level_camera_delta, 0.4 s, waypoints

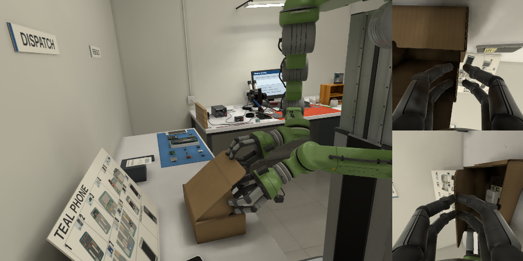R 94 332 742, -94 26 -20, 26 97 5, 0, tips 18 -8 144, 18 6 144, -18 6 144, -18 -8 145. L 74 407 598, -89 43 -12, 15 4 -99, 17, tips 18 17 146, 18 -17 146, -18 -17 146, -18 17 147. Base. Camera 1320, -2 29 96, 100 8 0

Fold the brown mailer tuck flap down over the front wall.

R500500500500500500500t500517491i500477486m500476485r500526484 L525493499500500498503t500501500i500498500m500499500r500501500 B500500500
